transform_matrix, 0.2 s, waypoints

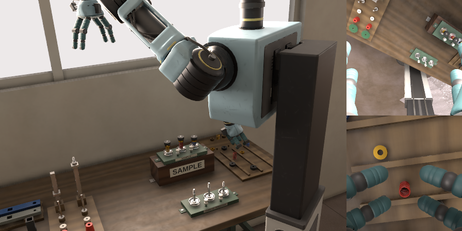R 258 -382 73, -21 -27 -94, -79 61 0, 28, tips 19 -22 109, 19 22 109, -19 22 109, -19 -22 109. L 559 115 606, 0 0 -100, 0 -100 0, 112, tips 19 66 131, 19 -66 131, -19 -66 131, -19 66 131. Base. Camera -323 847 777, 57 -73 -37, -80 -59 -5
right matrix: -0.572 -0.793 -0.208 0.258 -0.746 0.609 -0.269 -0.382 0.340 0.001 -0.940 0.073; gripper: 0.028; thumb: 0.019 -0.022 0.109; index: 0.019 0.022 0.109; middle: -0.019 0.022 0.109; ring: -0.019 -0.022 0.109
left matrix: 1.000 0.000 -0.002 0.559 0.000 -1.000 0.002 0.115 -0.002 -0.002 -1.000 0.606; gripper: 0.112; thumb: 0.019 0.066 0.131; index: 0.019 -0.066 0.131; middle: -0.019 -0.066 0.131; ring: -0.019 0.066 0.131
base: 0.000 0.000 0.000

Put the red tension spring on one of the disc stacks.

right matrix: -0.565 -0.800 -0.204 0.258 -0.753 0.600 -0.270 -0.381 0.338 0.001 -0.941 0.048; thumb: 0.019 -0.021 0.109; index: 0.019 0.023 0.109; ring: -0.019 -0.023 0.109
left matrix: 1.000 -0.001 -0.001 0.559 -0.001 -1.000 0.000 0.115 -0.001 0.000 -1.000 0.606
